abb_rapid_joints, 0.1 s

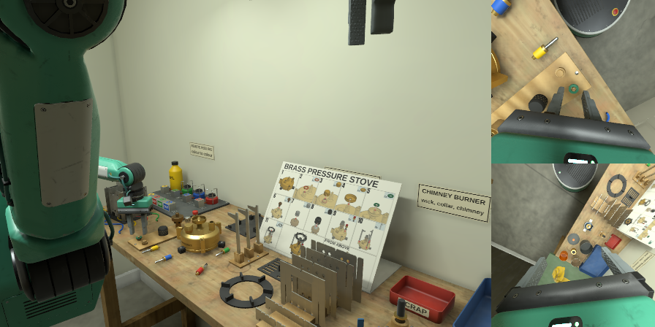R joints 2 147 6 66 -37 115 -149, 401 -532 602, 0 0 -100, 65 76 0, 110. L joints 97 85 -107 140 -98 82 -75, 353 356 44, 0 -1 -100, -77 64 -1, 36. Torso joints 601. Base. Camera 36 -802 548, 55 80 -23, 82 -57 -4
T_ROB_R: MoveAbsJ [2.2,146.8,6.1,65.8,-36.9,115.3,-148.8], vmax, fine, tool0;
T_ROB_R: g_MoveTo 110.0;
T_ROB_L: MoveAbsJ [96.9,85.1,-107.3,139.7,-97.6,82.2,-74.6], vmax, fine, tool0;
T_ROB_L: g_MoveTo 35.8;
Set_torso [601.2];
Set_base [0.0,0.0,0.0];

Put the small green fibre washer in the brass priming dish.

T_ROB_L: MoveAbsJ [95.2,84.8,-108.2,139.5,-99.7,80.6,-74.3], vmax, fine, tool0;
Set_base [0.1,0.0,0.0];
